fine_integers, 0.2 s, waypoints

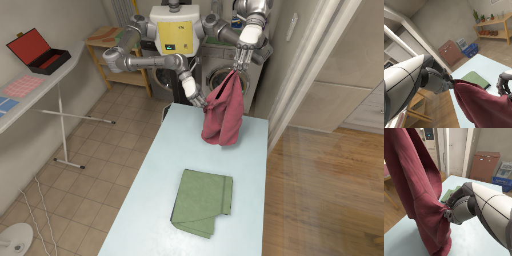R 649 182 316, 2 57 -82, 100 -4 0, 0, tips 19 49 131, 26 64 135, 6 62 136, -11 57 131. L 693 309 548, 24 -9 -97, -91 33 -26, 0, tips 18 -48 134, 27 -57 137, 7 -51 133, -11 -51 131. Base. Camera 1324 158 986, -60 -4 -80, -2 100 -4
64918,18152,31567,-19081,-18408,-6028,0,1858,4921,13123,2551,6390,13540,638,6201,13557,-1107,5657,13110,69291,30882,54821,-17064,24388,-3175,0,1811,-4788,13399,2694,-5721,13665,721,-5088,13296,-1086,-5083,13139,0,0,0

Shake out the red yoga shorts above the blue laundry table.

64875,18189,31554,-19079,-18407,-6028,9,2159,7522,11715,2160,4341,12640,586,5048,13029,-1108,5651,13111,69280,30884,54886,-17074,24387,-3183,0,2212,-8198,11500,1890,-3149,12464,607,-4582,13047,-1087,-5167,13142,3,19,3
